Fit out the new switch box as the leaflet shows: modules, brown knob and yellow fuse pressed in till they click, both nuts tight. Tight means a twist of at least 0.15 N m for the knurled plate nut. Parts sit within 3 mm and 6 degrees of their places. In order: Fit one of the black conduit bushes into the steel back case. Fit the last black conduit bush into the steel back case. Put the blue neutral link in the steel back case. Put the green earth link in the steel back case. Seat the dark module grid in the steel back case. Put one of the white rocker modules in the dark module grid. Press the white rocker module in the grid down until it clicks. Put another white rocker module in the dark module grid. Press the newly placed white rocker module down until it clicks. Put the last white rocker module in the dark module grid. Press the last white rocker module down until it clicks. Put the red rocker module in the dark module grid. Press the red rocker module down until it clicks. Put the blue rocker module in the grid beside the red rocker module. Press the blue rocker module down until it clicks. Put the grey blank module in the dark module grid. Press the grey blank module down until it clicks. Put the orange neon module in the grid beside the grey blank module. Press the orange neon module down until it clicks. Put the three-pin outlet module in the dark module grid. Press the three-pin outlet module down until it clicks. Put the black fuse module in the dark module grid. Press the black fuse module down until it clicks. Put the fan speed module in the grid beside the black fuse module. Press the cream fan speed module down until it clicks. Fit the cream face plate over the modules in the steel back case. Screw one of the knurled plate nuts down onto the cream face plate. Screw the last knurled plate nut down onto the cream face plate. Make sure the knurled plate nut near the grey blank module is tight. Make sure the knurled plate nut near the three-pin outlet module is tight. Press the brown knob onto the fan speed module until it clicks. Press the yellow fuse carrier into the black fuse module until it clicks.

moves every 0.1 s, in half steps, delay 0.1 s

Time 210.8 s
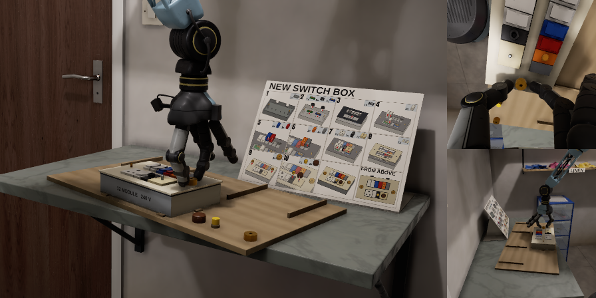C512 R485571525500600502544498590031t500472676i530622660m500526678r470625657e420414485

hold
hold
hold
hold
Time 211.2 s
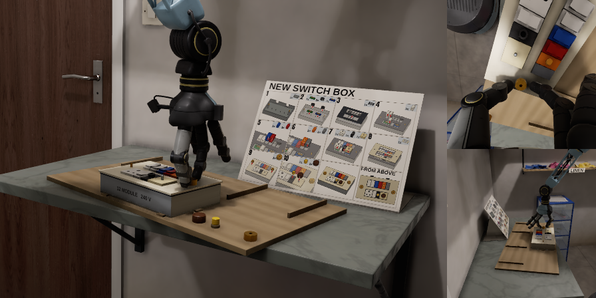C512 R485571525500600502537498593031t500472676i530622660m500526678r470625657e421414483

hold
R500502500
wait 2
Rt500501500i500503497m500499500
Rt500504500m500496500
R499500502500502500500t500506500m500494500
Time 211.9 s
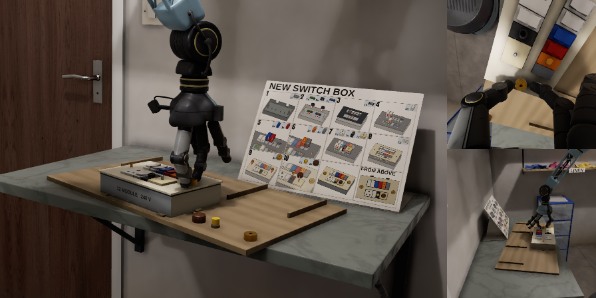C512 R485572525500600502537498593031t500472676i530622660m500526678r470625657e422415483

R499500502500504500500m500494500
R500500500500512500500t500506500m500494500
R500500500502546501500t500502499m500498499
R500500500500584500500t500506498i500502498m500492497r500498501
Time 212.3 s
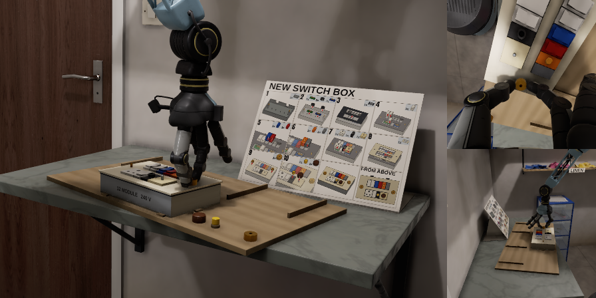C512 R485572525500600502541498591021t500476676i530621660m500520679r470625657e421414484

R500500500500602500500t500509496i500498502m500486494r500494505
R499500502500604500500t500512496i500494505m500483493r500493506
R500500500500604500500t500511496i500493506r500492506
R500498500498606501500t500512496i500492506m500483493r500492506
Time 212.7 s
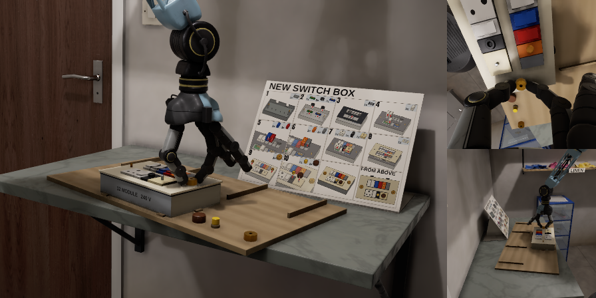C512 R485572525501600502589498546018t500478676i530618663m500519678r470620661e417414493

R500498500498606501500i500494504r500492506
R500498500498604499500i500495503r500492505
R500498500498604499500i500495503r500492505
R500498500500604500500i500494504r500492505
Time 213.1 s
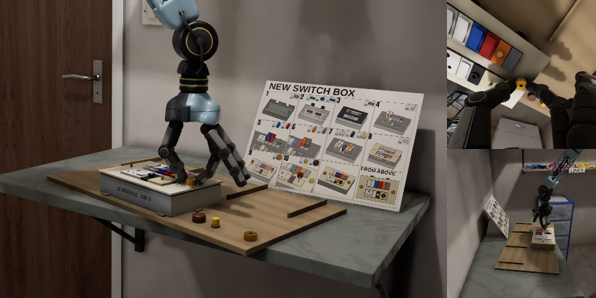C512 R485572525501600500592499461018t500478676i530609670m500519678r470608669e410415508

R500498500500604500500i500494504r500492505
R498498499498604499500
R500498500498604499500i500499500r500496502
R500498500498604499500
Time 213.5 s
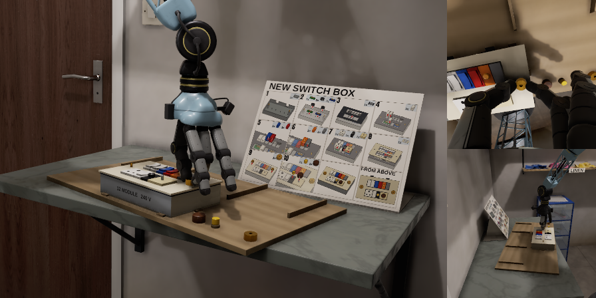C512 R485572525500600499548499412018t500478676i530603673m500519678r470601674e406417516

R498498499500604500500i500500499
R498498499499602502500i500497501r500498500
R498498499499600502500i500495502
R500498500498600501500i500494503r500497501
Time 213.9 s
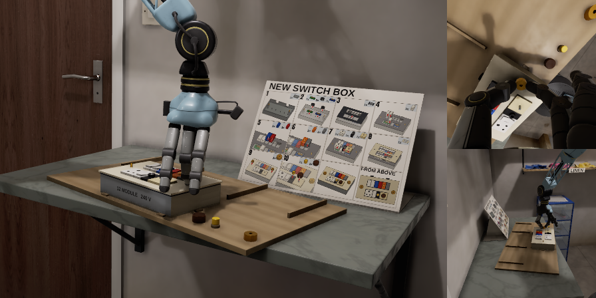C512 R485572525499600499474499403018t500478676i530602673m500519678r470598675e402422526

R499498502498600499500
R498498501498598499500
R498498499500596500500
R499498502500566500500
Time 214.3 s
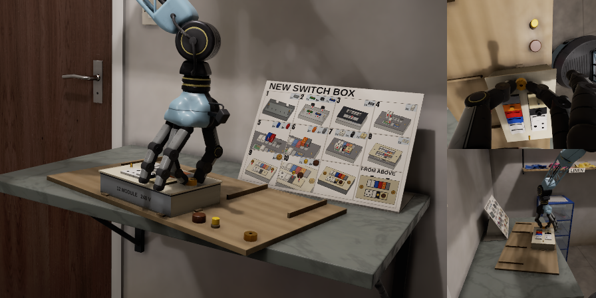C512 R485572525498600499416498446017t500478676i530596676m500519678r470595676e398427535

R500498500500528500500
hold
hold
hold
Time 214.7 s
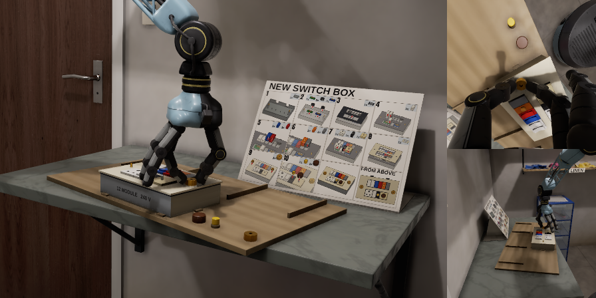C512 R485572525497600500404498474018t500478676i530596676m500519678r470595676e397430538

hold
hold
R498496499
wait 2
Rt500510497i500499500m500486495
Rt500504499m500494498
R500494500t500499500i500501500m500501500
R500494500500494500500i500501500
R500496500500460500500m500501500
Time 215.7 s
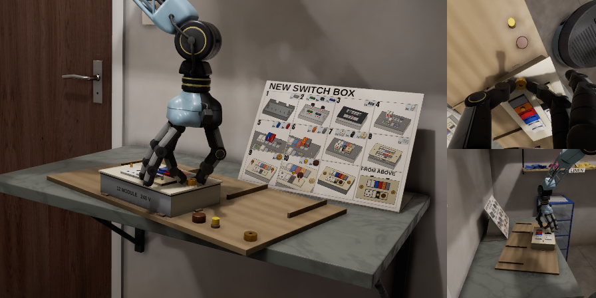C512 R485571525497600500404498473020t500477676i530596676m500520678r470595676e396429538

R500498500500424500500t500499500m500501500
R501496498500404500500t500497500m500503500
R501496498500400500500t500494500i500506497m500506500r500507497
R500496500500400500500t500496500i500516491r500516491
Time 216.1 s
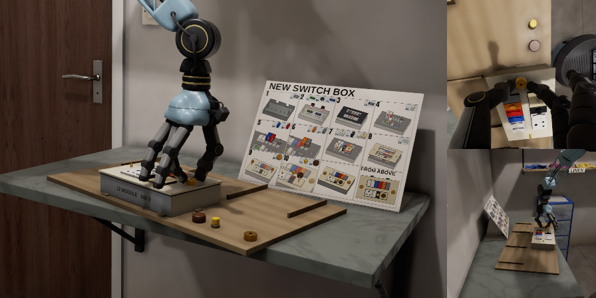C512 R485571525498600499433498426023t500475676i530596676m500522678r470595676e399424531

R500494500500400500500i500517490r500517490
R500494500500400500500i500516489r500516489
R500496500502400501500i500514490r500514490
R500500500502400499500i500511491r500511492
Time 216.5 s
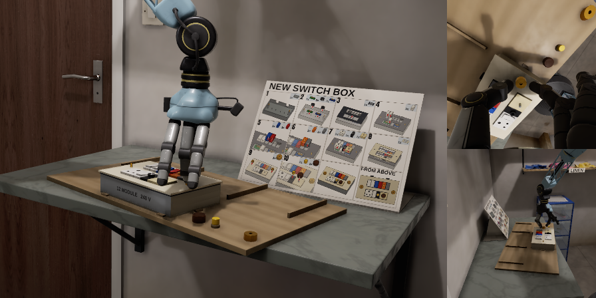C512 R485570525499600497491497400031t500472676i530613666m500526678r470613666e402420524

R501500498502398499500r500507494
R500500500500396500500r500503497
R500500500500396500500
R500500500502396501500i500501499
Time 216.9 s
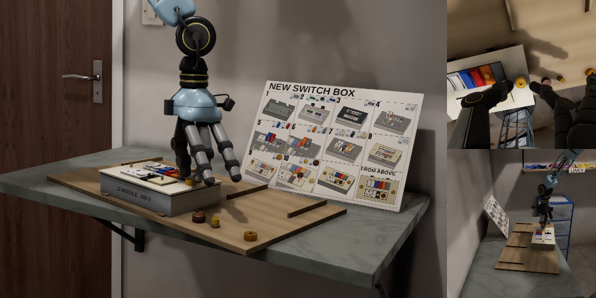C512 R485570525501600498562498421031t500472676i530624658m500526678r470621660e406416514

R500498500502396501500r500503497e527486437
R500498500502394501500r500503497
R500502500502394501500r500503497
R500504500502396501500r500503497
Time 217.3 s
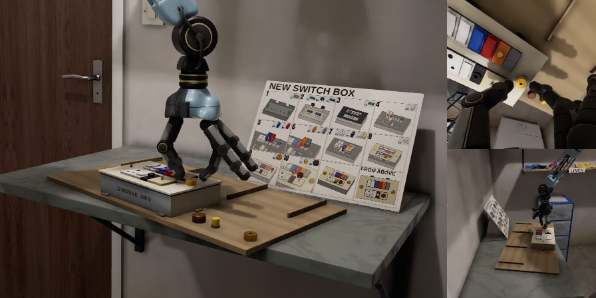C512 R485570525502600500599498487031t500472676i530624657m500526678r470619662e411413502

R500504500501396498500r500503497
R500504500501396498500r500503497
R498506501502396501500
R500506500502396501500r500505496
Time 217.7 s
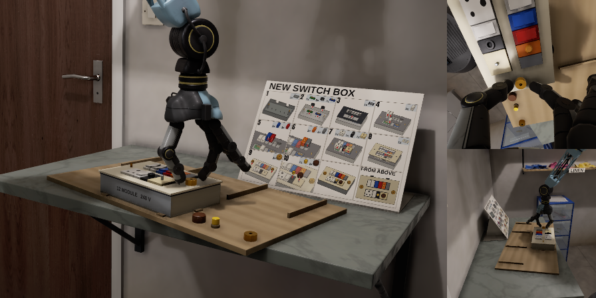C512 R485571525502600501580498560031t500472676i530625657m500526678r470616664e417413492

R500504500502422501500
R500502500500464500500
Rr500505496
Rr500505496
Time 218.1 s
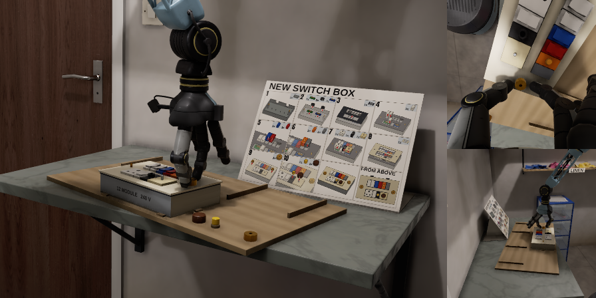C512 R485571526500600503536497593031t500472676i530625657m500526678r470620661e421414484

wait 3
Rr500502498
R498502499
hold
Rr500503497
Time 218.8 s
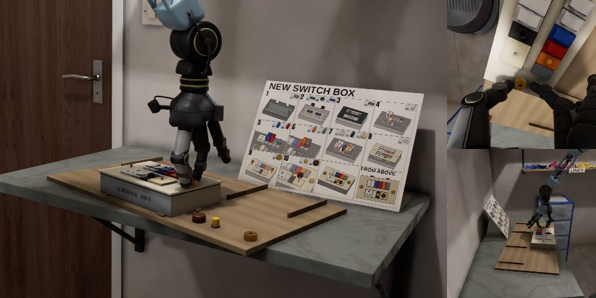C512 R485572525500600502537498593031t500472676i530625657m500526678r470623659e421414484

hold
Rt500503500m500498500r500502498
Rt500505500m500495500
R500500500500502500500t500505500m500491500
R500500500500504500500t500505500m500495500
R502500501502516501500t500505500m500495500
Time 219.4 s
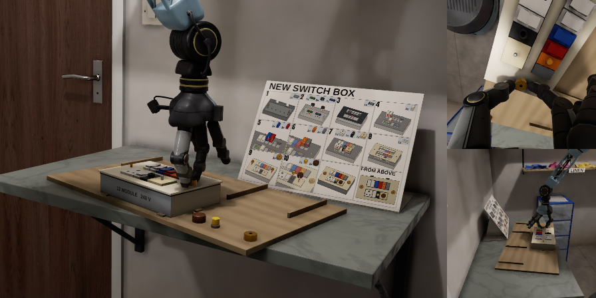C512 R485572525500600502538498593022t500476676i530625657m500520678r470622660e421414484

R500502500502550501500t500503499i500500501m500496499
R500502500500586500500t500507497i500496504m500489496r500500499
R499502502498602499500t500510496i500493506m500483493r500496503
R499500502500606500500t500511496i500493506m500482493r500493506
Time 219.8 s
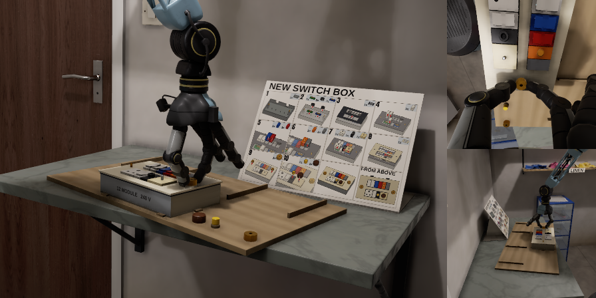C512 R485572525501600502573498568018t500478676i530623659m500519678r470620662e419414488

R499500502500606500500t500512496i500492506r500494505
R499500502500606500500i500492506r500495503
R499500502498604499500i500492506r500496503
R500500500498604501500i500492505r500498502
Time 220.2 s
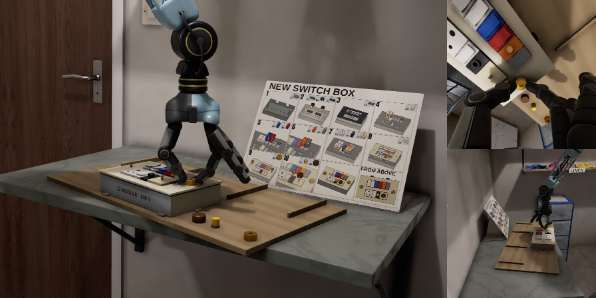C512 R485572525502600501600498497017t500478676i530613666m500518678r470609670e413414500

R502500501499606502500i500492505
R502500501500606500500i500492505
R500498500498604499500i500492505r500498501
R500500500498604499500i500494503r500496502e477514550
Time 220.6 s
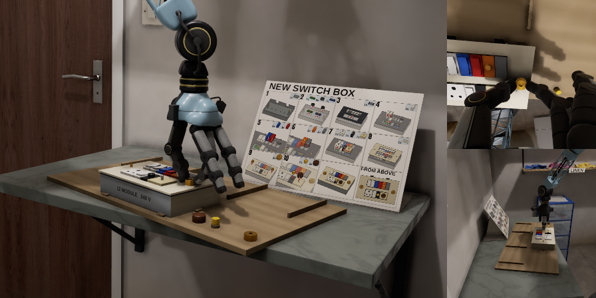C512 R485572525500600499570499428017t500478676i530604672m500518678r470608670e408416511

R500500500498604499500
R500498500498604499500r500496502
R500500500498604499500i500497501r500495503
R500500500498602499500
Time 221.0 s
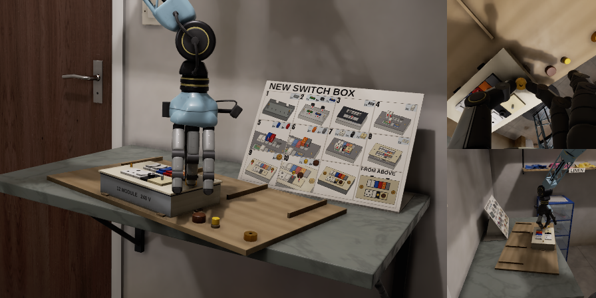C512 R485572525499600498500498400017t500478676i530599675m500518678r470603673e404420522

R500498500500600500500i500496501r500496502
R500500500500600500500
R500500500499600502500
R500500500498598501500
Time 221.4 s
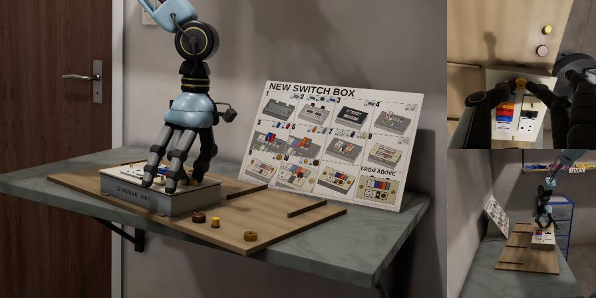C512 R484572525498600499432498427017t500478676i530594676m500518678r470598675e400425531

R500500500498594501500r500498500
R500498500500562500500
R500500500500526500500r500497501
hold
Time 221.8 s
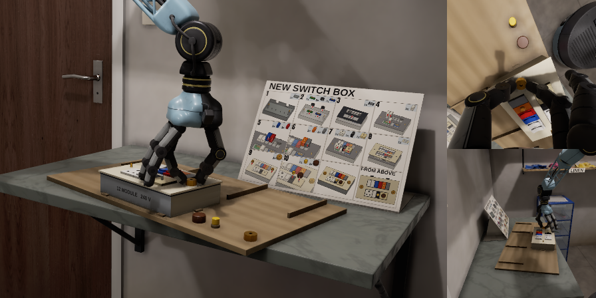C512 R485572525497600500404497473017t500478676i530594676m500518678r470596675e397430538

hold
R501498498500496500500t500509497m500486495
Rt500503499m500495498
Rt500499500m500501500r500501500
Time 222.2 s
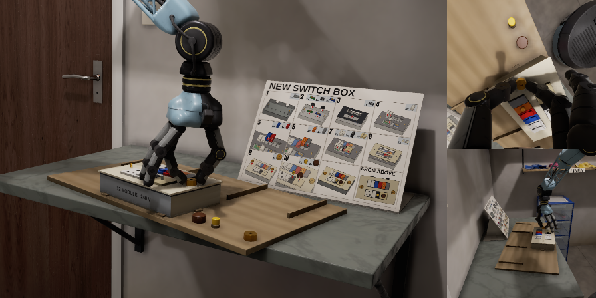C512 R485572525497600500404497473018t500478676i530594676m500519678r470595676e396430539

R498496499500496500500
R498496499500462500500t500499500
R500496500500426500500t500499500m500501500
R501496498500406500500t500497500i500502499m500503500r500501499
